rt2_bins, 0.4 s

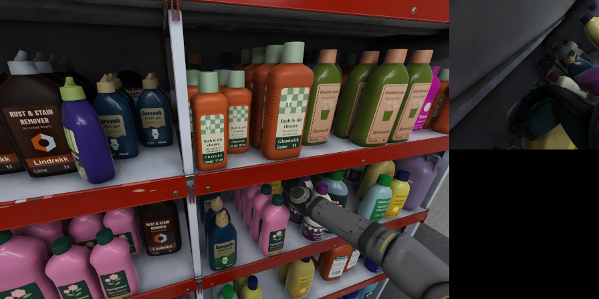R 630 -109 1275, 84 54 8, 54 -84 -5, 31, tips 14 16 104, 20 58 105, 6 60 106. Base. Head -7 24. Camera 31 146 1593, 91 -12 -41, -13 -99 0

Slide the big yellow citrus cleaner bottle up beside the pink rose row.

0 132 126 128 128 128 128 204 128 128 128 128 128 128 128 128 128 128 128 128 128 128
